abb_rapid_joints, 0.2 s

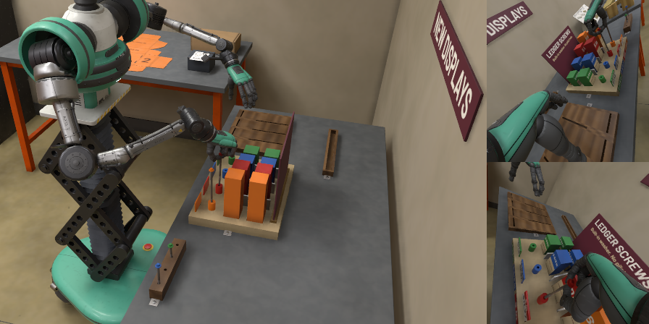R joints 21 30 -30 109 45 -68 -8, 460 -74 944, 2 8 -100, 69 72 8, 0, tips 18 35 106, 19 52 109, 7 45 63, -10 43 56, -22 42 51. L joints -17 71 4 109 95 -42 -40, 421 329 952, 12 -10 -99, -72 67 -15, 96, tips 15 12 123, 21 -105 124, 4 -107 126, -13 -107 122, -28 -105 102. Torso joints 361. Base. Camera 764 -1321 1804, -15 81 -56, 97 22 5
T_ROB_R: MoveAbsJ [21.2,29.9,-30.1,109.1,45.5,-67.8,-8.1], vmax, fine, tool0;
T_ROB_R: g_MoveTo 0.0;
T_ROB_R: Set_thumb [17.5,35.1,106.4];
T_ROB_R: Set_index [19.1,51.9,108.5];
T_ROB_R: Set_middle [6.6,44.8,63.0];
T_ROB_R: Set_ring [-10.4,43.0,55.6];
T_ROB_R: Set_little [-22.0,41.9,50.5];
T_ROB_L: MoveAbsJ [-17.4,71.1,4.1,109.3,94.9,-41.9,-39.8], vmax, fine, tool0;
T_ROB_L: g_MoveTo 96.0;
T_ROB_L: Set_thumb [14.9,12.0,123.0];
T_ROB_L: Set_index [21.5,-105.3,124.4];
T_ROB_L: Set_middle [4.2,-106.7,125.6];
T_ROB_L: Set_ring [-12.8,-106.9,122.0];
T_ROB_L: Set_little [-28.1,-104.6,102.1];
Set_torso [360.8];
Set_base [0.0,0.0,0.0];

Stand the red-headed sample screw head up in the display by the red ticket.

T_ROB_R: MoveAbsJ [20.6,30.0,-30.5,109.1,44.6,-67.1,-8.2], vmax, fine, tool0;
T_ROB_R: Set_thumb [19.9,53.8,95.0];
T_ROB_R: Set_index [23.1,34.1,94.8];
T_ROB_R: Set_middle [6.6,44.8,62.9];
T_ROB_R: Set_ring [-10.6,43.3,55.4];
T_ROB_R: Set_little [-21.6,41.8,50.5];
T_ROB_L: MoveAbsJ [-17.5,71.1,4.1,109.3,94.9,-41.9,-39.8], vmax, fine, tool0;
T_ROB_L: g_MoveTo 95.8;
T_ROB_L: Set_thumb [15.0,12.1,123.3];
T_ROB_L: Set_index [21.4,-105.2,124.6];
T_ROB_L: Set_middle [4.3,-106.9,125.6];
T_ROB_L: Set_ring [-12.7,-106.3,121.6];
T_ROB_L: Set_little [-28.0,-104.8,102.2];
Set_base [0.2,-0.1,0.0];
